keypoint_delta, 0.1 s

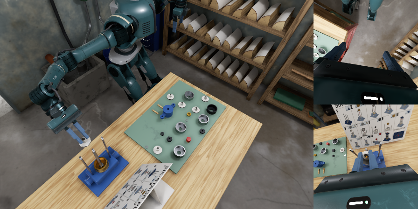R -261 660 341, 59 67 -45, -61 0 -79, 17. L 148 664 1136, 0 100 0, 41 0 91, 110. Base. Camera 937, 2 79 61, 100 -2 0

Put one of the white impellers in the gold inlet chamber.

R524504480498500498505500505 L500500500 B500500500
